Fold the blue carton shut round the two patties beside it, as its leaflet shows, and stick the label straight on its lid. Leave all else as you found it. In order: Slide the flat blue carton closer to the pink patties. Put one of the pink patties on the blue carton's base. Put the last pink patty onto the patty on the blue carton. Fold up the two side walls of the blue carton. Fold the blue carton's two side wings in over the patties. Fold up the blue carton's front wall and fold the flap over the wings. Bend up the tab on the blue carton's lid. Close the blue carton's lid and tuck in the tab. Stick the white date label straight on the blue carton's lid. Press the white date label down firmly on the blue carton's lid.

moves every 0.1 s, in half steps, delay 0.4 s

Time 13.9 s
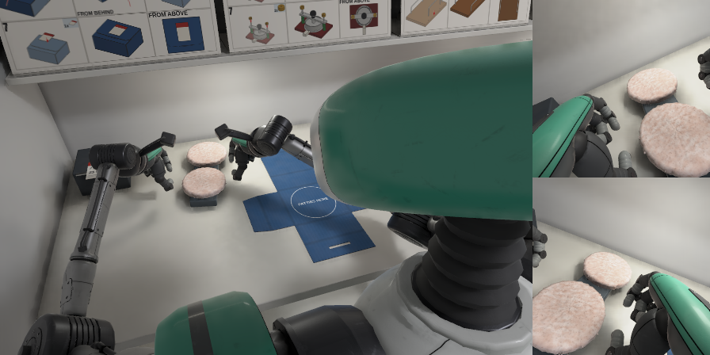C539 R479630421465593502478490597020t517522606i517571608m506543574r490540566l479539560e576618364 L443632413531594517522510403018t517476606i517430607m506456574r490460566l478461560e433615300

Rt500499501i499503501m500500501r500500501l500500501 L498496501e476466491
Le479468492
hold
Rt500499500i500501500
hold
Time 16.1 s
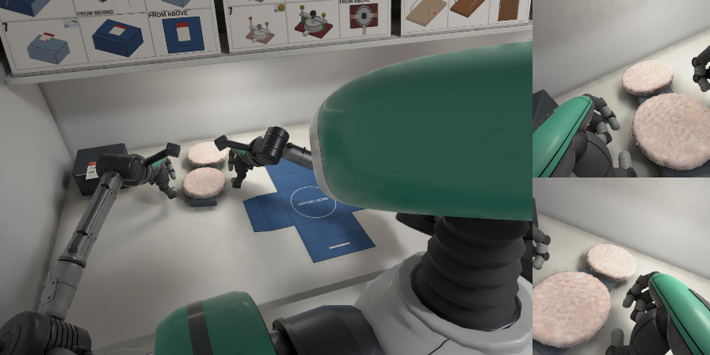C539 R478638420465594502478490597018t517524606i517570607m506543575r490540566l479539560e580615367 L445639412531594517522510403018t517476606i517430607m506456574r490460566l478461560e428610297

R489494497 L513494502
R495488497 L509488501
R501472496 L511472501502500499500
R513460494 L520460498
R539468490t502500500e539496511 L548470492
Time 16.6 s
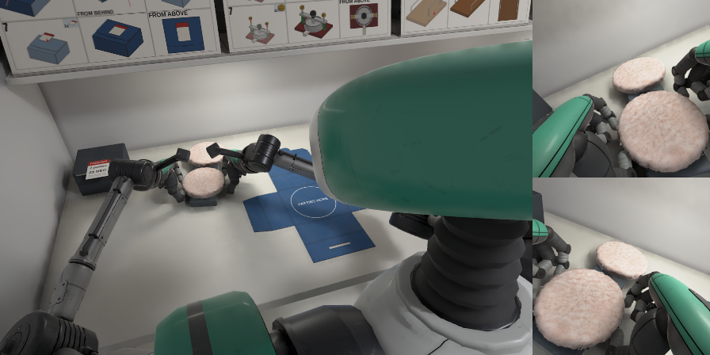C539 R473641419465594502478490597018t516524606i517570607m506543575r490540566l479539560e576615366 L449642413531594517522510403018t516476606i517430607m506456574r490460566l478461560e429612298

R565486486 L574488490t502500500
R579500484 L586502488
R581506483 L590504487t502501500e509510510
R581506483 L590506487
R581504483i500499501 L588506487t502501500
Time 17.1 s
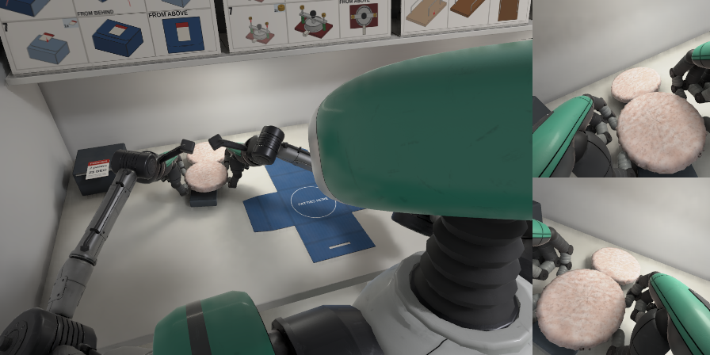C539 R477635418465593502479489597018t516524606i517570607m506543575r490540566l479539560e579614367 L454636412531593518522511403018t516476606i517430607m506456574r490460566l478461560e429611298

R581504483 L590506487
R580506481t502500501e583496483 L590506485t503500501i500501501
R580506481 L590506485
R580504481 L590506487
R580506481 L590506487
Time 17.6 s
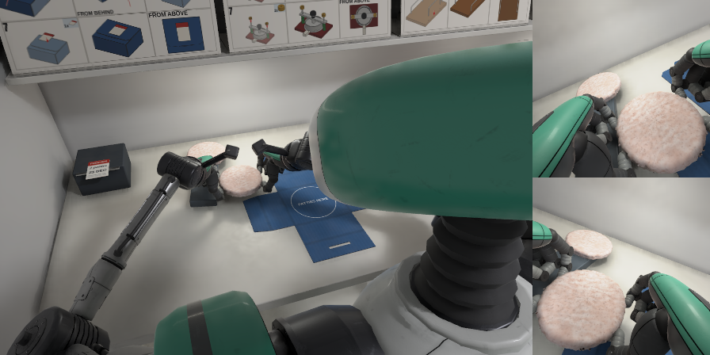C539 R499636415464593503479489597018t516524606i517570608m506543575r490540566l479539560e601619365 L476637409531593518522511403019t516477606i517430607m506456574r490460566l478461560e432614300

R581506483i500499499 L590506487t503499500
R581506483t502500500 L591506484
R576504483 L588506485i500500499e539512530
R562502485i500500499 L574502488
R545500488t503500500 L556498491
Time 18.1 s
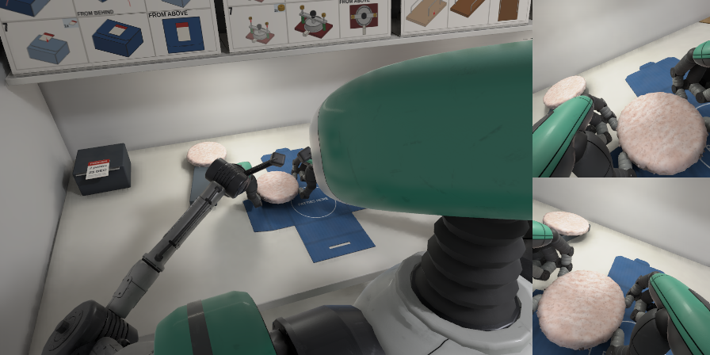C539 R522638411464593503479489597018t516524607i517570608m506543575r490540566l479539560e624617359 L498639405531593518522511403019t516477607i517430608m506456574r490460566l478461560e440620305

R520498492 L532498494
hold
Ri500499500 L506498500t503499500
hold
R496500495 L506500500
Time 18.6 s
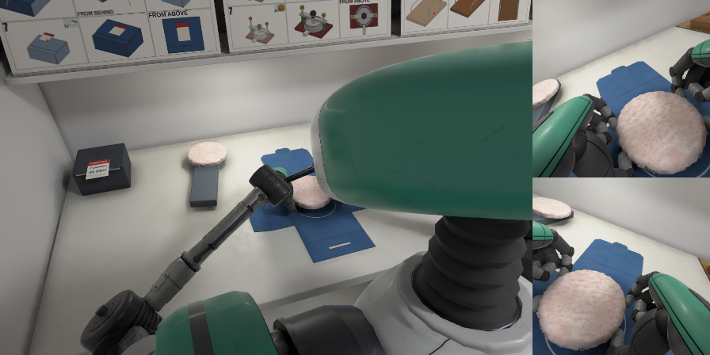C539 R541639408464593503479489597018t516524606i517570607m506543575r490540566l479539560e642610350 L517641402531593518522511403019t517477607i517430608m506456574r490460566l478461560e449623311

R498510494i500499501 L508510498
R500520494 L510520497
R498520494 L510520497
R497514497t502499500 L506514498
R501508497 L499508498
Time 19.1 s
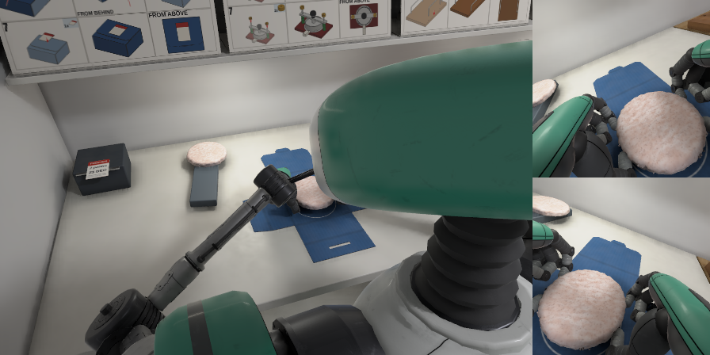C539 R542639408464593502479489597018t517524606i517570607m506543575r490540566l479539560e643609349 L518641402532593518522511403019t517477606i517430608m506456574r490460566l478461560e449623312

R508502498 L493504498t503499500
R515498502 L484502496
R518490505t501500500i500500499 L476492497
R504458511t500501500e501482510 L473456502t499500501
R479432519502500499500t498501500e478494530 L470424511t498501500
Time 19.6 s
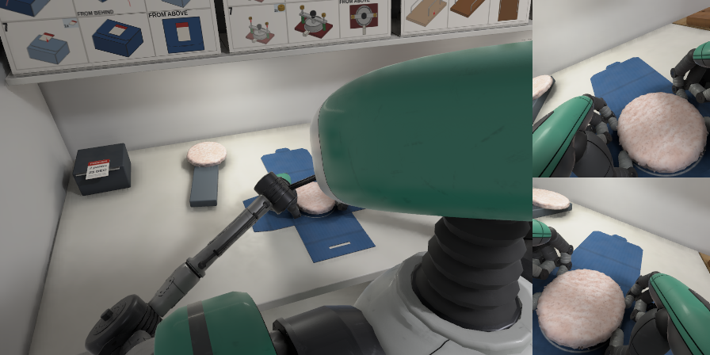C539 R543644408464593502479489597019t518523606i517570608m506543575r490540566l479539560e644609348 L519645401532593518522511403018t518476606i517430608m506456574r490460566l478461560e449625310

R447450533506500500500 L446440529503500501500t497501500
R423482549507500502500 L418476546507500502500
R411496557507500502500 L405494557507500502500
R411496557509500501500 L403494557507500502500e472476492
R412496554509500501500 L404494555509500501500
